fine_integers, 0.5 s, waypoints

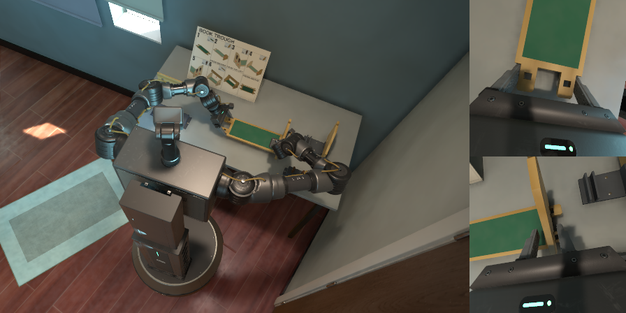R 506 -372 95, 62 -1 -78, -1 -100 0, 36. L 544 -78 30, -1 -54 -84, -100 2 -1, 97. Base. Camera -431 -278 1569, 47 6 -88, 32 -94 10
50585,-37155,9482,29635,-202,10302,3571,54363,-7844,2975,18762,-19246,5511,9654,0,0,0

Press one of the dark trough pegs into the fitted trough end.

48365,-38682,11754,30253,3938,10325,3571,54336,-7830,3084,18701,-19159,5595,8651,0,1,-4
